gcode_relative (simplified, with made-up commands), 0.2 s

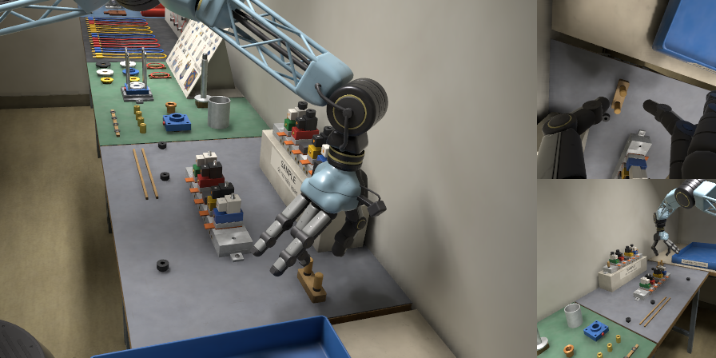R 575 -696 109, -8 2 -100, -99 14 9, 57, tips 0 -41 176, 30 125 157, 0 39 178, -30 124 157. Camera -73 -1199 681, 62 63 -47, 74 -66 9

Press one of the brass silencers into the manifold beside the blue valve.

G91 G1 X0.3 Y0.1 Z-0.7 A0.0 B0.0 C0.0 S56.8
